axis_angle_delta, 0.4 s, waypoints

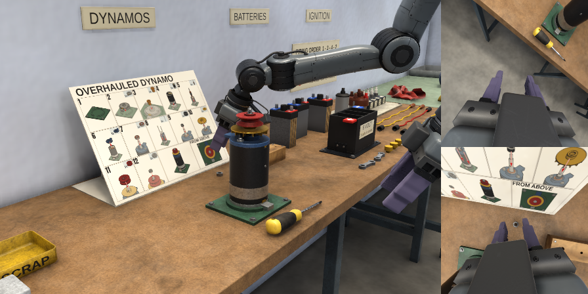R 580 -326 91, 39 -15 -91, -35 -94 0, 34. L 293 148 153, 45 -24 -86, -27 -95 13, 50. Base. Camera 562 771 427, 1 -95 -30, -100 -1 -1

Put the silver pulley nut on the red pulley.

right position: 0.3 0.2 -6.3; rotation: -0.07 -0.19 -0.98 0.1
left position: 0.0 0.0 0.0
base: 0.0 0.0 0.0
